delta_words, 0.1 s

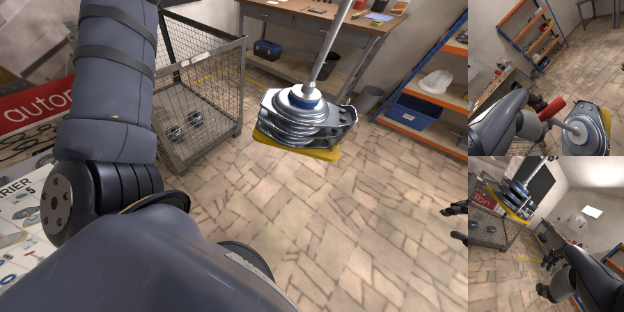R 465 352 78, -6 88 46, -11 -47 88, 30, tips 15 24 125, 24 69 125, 6 69 125, -10 40 66, -21 39 60. L 182 33 356, -1 100 0, -88 -1 -48, 8, tips 18 -40 122, 22 -64 125, 4 -62 125, -10 -43 56, -22 -42 51. Base. Head 38 54. Camera 1357, 0 81 59, 100 0 0

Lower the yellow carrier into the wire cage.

R left 1 up 1 near 3 tipaway 0 close 1t500500500i500500500m500500500r500500500l500500500 L left 1 up 13 near 4 tipright 1 close 8t502470483i499519492m502516491r500501500l501501501 B506500508
